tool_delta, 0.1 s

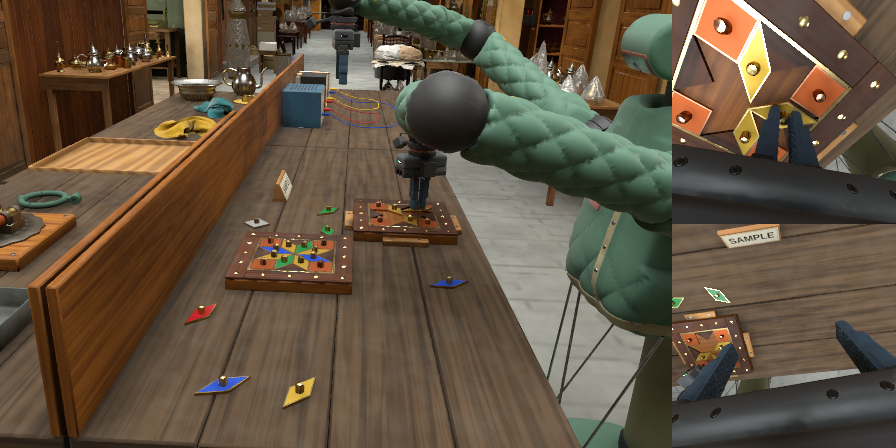R 20 187 1621, 0 100 0, -7 0 100, 110. L 210 446 1358, 0 100 0, 94 0 34, 11. Base. Camera 1318, 1 35 94, 100 -3 0

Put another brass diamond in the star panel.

R500500500 L500500502500500500489 B500500500
